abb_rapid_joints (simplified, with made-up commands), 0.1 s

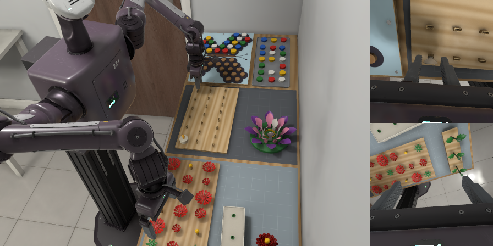R joints -23 135 28 111 -71 37 138, 441 -307 378, 0 0 -100, 0 -100 0, 110. L joints 78 116 -119 114 -51 -10 94, 180 508 67, 0 0 -100, 19 -98 0, 33. Torso joints 795. Base. Camera 756 -654 1191, -35 59 -73, 91 40 -11
T_ROB_R: MoveAbsJ [-22.9,135.1,28.4,111.1,-70.6,36.7,138.0], v10, fine, tool0;
T_ROB_R: g_MoveTo 110.0;
T_ROB_L: MoveAbsJ [77.7,115.9,-118.6,113.6,-51.0,-9.9,93.8], v10, fine, tool0;
T_ROB_L: g_MoveTo 33.4;
Set_torso [795.3];
Set_base [0.0,0.0,0.0];

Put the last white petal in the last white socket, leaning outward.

T_ROB_R: MoveAbsJ [-22.8,135.1,28.4,111.1,-70.6,36.7,138.0], v10, fine, tool0;
T_ROB_L: MoveAbsJ [77.6,114.6,-120.2,112.6,-49.2,-9.9,93.9], v80, fine, tool0;
T_ROB_L: g_MoveTo 29.4;
